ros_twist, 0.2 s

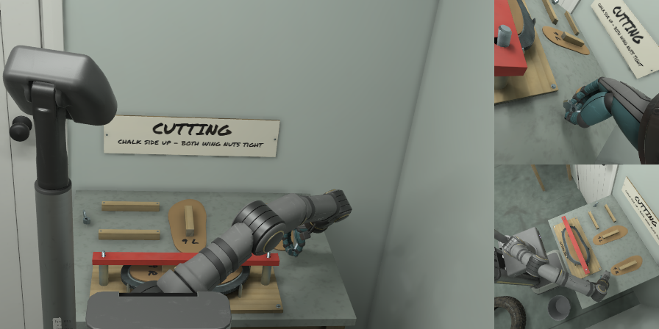R 486 -350 49, 0 0 -100, 86 52 0, 12, tips 13 26 104, 18 50 105, 3 50 105. Base. Camera -971 22 1095, 87 -14 -48, -11 -99 9

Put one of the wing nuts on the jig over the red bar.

twist: {linear: {x: -0.078, y: 0.069, z: 0.186}, angular: {x: -0.01, y: -0.01, z: -0.52}}
gripper: {position: 0.000}
thumb: {thumb_x: 0.000, thumb_y: 0.000, thumb_z: 0.000}
index: {index_x: 0.000, index_y: 0.000, index_z: 0.000}
middle: {middle_x: 0.000, middle_y: 0.000, middle_z: 0.000}
cmd_vel: {linear: {x: 0.000, y: 0.000}, angular: {z: 0.00}}
